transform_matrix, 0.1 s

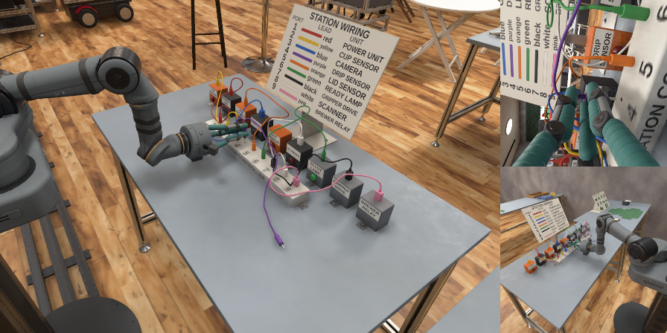R 703 7 90, 99 0 -13, -8 -78 -62, 15. Base. Camera 180 -791 694, 45 65 -62, 82 -57 0
matrix: 0.100 -0.083 0.992 0.703 -0.623 -0.782 -0.002 0.007 0.775 -0.618 -0.130 0.090; gripper: 0.015
base: 0.000 0.000 0.000

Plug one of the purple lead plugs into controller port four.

matrix: 0.101 -0.083 0.991 0.702 -0.623 -0.782 -0.002 0.007 0.776 -0.617 -0.131 0.081; gripper: 0.000
